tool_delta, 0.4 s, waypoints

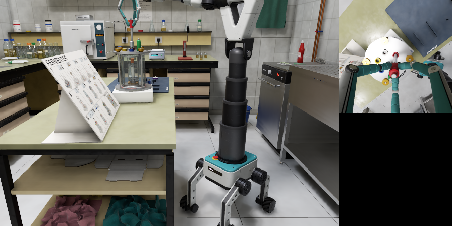R -190 -38 1351, -1 100 -2, 95 2 31, 13, tips 0 -15 198, 10 5 198, -11 6 198. Base. Camera 1157, 0 30 95, 100 0 0

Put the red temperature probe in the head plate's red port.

R502501568500500500510t500524490i472482485m529480484
